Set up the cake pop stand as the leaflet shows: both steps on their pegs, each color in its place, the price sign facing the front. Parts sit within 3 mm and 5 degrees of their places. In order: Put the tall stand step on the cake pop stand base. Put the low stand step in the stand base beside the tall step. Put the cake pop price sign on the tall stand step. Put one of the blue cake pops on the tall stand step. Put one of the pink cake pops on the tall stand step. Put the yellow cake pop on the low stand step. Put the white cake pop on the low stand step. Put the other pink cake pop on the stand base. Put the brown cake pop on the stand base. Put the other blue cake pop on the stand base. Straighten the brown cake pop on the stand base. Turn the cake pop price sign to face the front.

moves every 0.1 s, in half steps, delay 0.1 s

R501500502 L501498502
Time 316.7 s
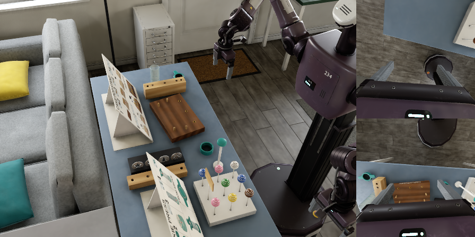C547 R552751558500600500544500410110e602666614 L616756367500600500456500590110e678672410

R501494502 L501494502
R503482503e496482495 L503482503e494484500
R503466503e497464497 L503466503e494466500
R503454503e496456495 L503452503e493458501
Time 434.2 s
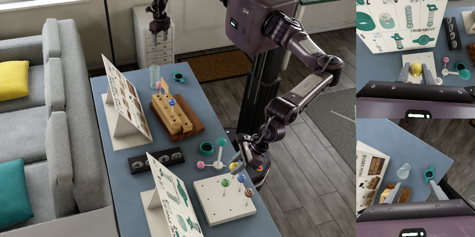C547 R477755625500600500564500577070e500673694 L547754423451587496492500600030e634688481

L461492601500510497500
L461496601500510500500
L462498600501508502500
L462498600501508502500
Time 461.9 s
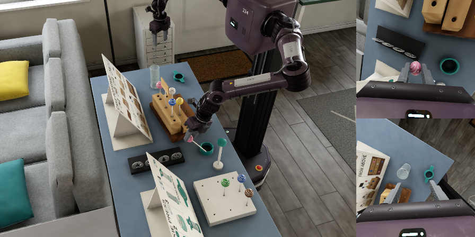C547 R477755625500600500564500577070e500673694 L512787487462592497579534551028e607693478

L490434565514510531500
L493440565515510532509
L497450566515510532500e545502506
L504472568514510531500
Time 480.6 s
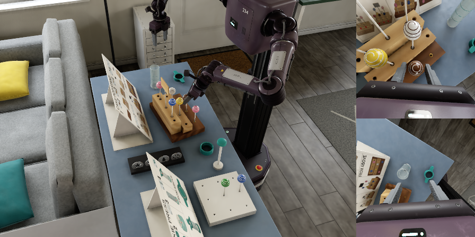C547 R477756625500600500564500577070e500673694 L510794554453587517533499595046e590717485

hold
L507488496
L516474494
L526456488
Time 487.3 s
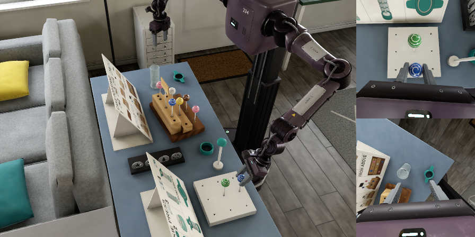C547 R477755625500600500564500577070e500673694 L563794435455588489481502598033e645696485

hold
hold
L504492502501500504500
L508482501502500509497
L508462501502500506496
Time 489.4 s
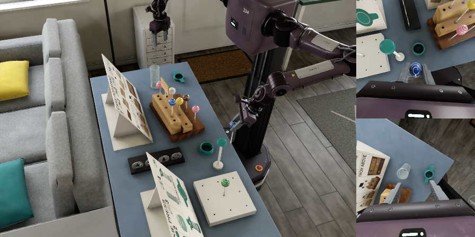C547 R477756625500600500564500577070e500673693 L558777494451587501503500600028e662690497

L458500595500510500500
L458500595500508500500
L457498596500508500500
L455498595500510500500
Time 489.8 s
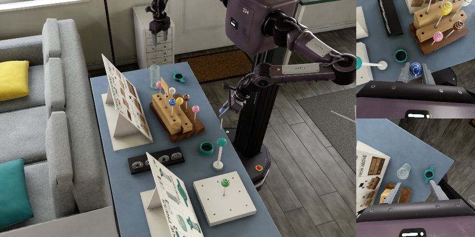C547 R477755625500600500564500577070e500673693 L548777515452587505510500600028e650694488

L454498593501510502500
L455498595501508502500e373526470
L457498594500508500500e358526483
L453500592500510500500e354526497
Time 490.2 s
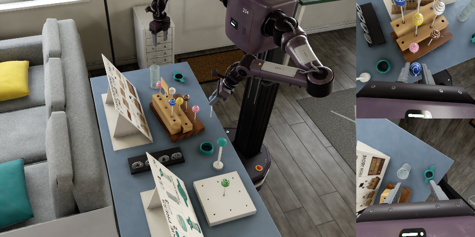C547 R477756625500600500564500577070e500673693 L538777536452587508516500599028e625701479

L449502590500510500500
L441502584498508501500
L435506578500508500500
L430508572501510502500
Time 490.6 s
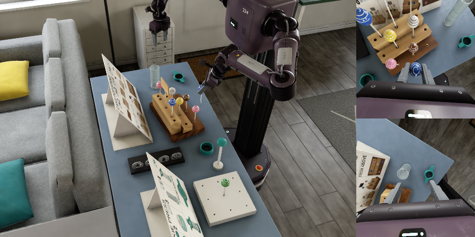C547 R477756625500600500564500577070e500673694 L526777555452587511523500597028e593707482

L426510565501510502500e410512546
L427512553501508502500e425508547
L432510541501508502500
L451508527
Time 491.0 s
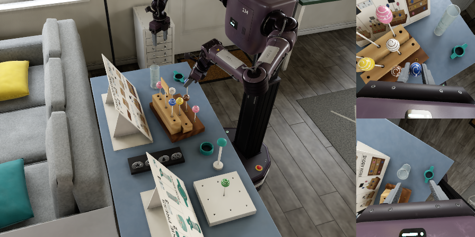C547 R477756625500600500564500577070e500673694 L509780570453587514529500596028e572710492

L472504514500504500500
L490500504498502501500
L500498500
hold
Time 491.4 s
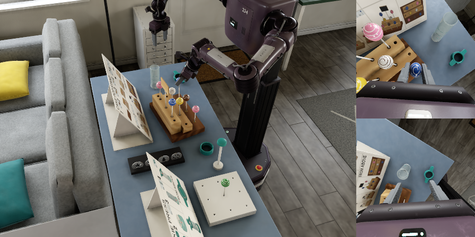C547 R477756625500600500564500577070e500673694 L501782574453587516532500595028e567712496

hold
hold
hold
L505500496
L506500495
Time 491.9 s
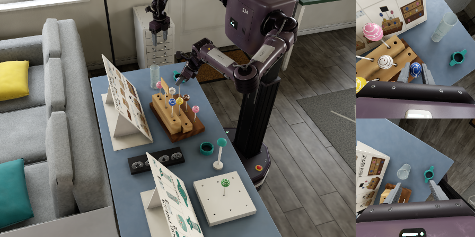C547 R477756625500600500564500577070e500673694 L501782574453587516532500595028e567712496

hold
hold
hold
L503508500503500500500
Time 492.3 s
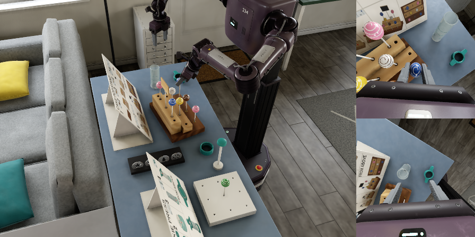C547 R477756625500600500564500577070e500673694 L501782573453587516532500595028e567712496

L504518499
L503526497
L502528499501500502500
L501528502
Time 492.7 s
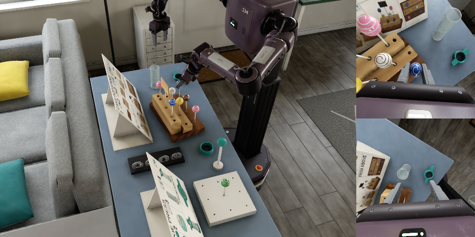C547 R477756625500600500564500576070e500673694 L501787573453587517532499595028e569714496

L500528500
L500524500e498506504
L500518500
L503510500
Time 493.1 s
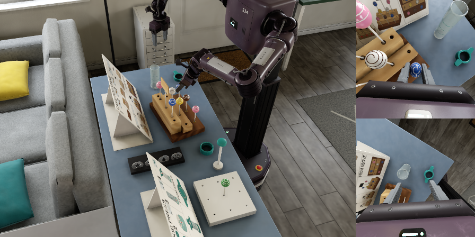C547 R477756625500600500564500577070e500673694 L501792574453586517532499595028e569717496

hold
L504500499
hold
L502500499500500500518
hold
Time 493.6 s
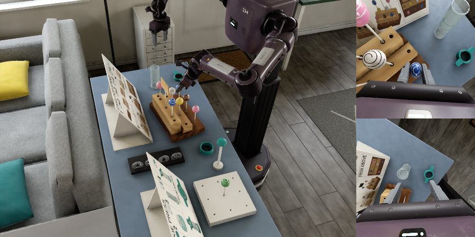C547 R477756625500600500564500577070e500673694 L501793574453586517532499595028e569717496

hold
hold
L503498500
hold
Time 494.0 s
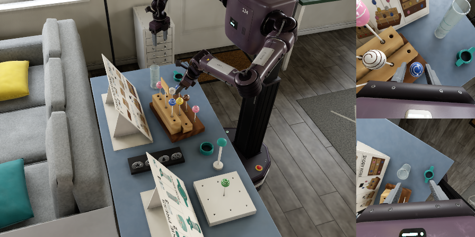C547 R477756625500600500564500577070e500673694 L500794574453586517532499595046e569717496

hold
hold
L509490498
L513480497
L520462493
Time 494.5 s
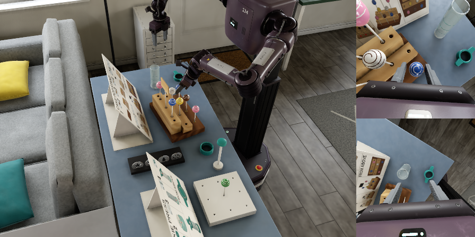C547 R477756625500600500564500577070e500673694 L501793574453586517532499595046e570717496

L528446489
L528432489
L526422490e501456489
L523416493e496450490
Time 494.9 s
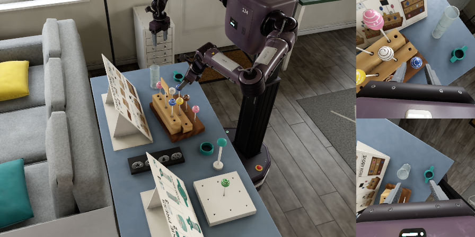C547 R477756625500600500564500577070e500673694 L506782572452586517532499595046e572713493

L519414494e496452493
L517422495e498458494
L514432495e497448497
L512452495e500450494
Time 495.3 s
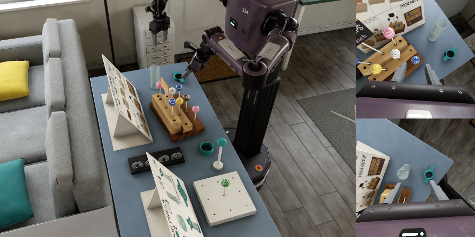C547 R477756625500600500564500577070e500673694 L510764570452586517532499595046e572702491

L510470496e502466496
Le500484497
L503496500
hold
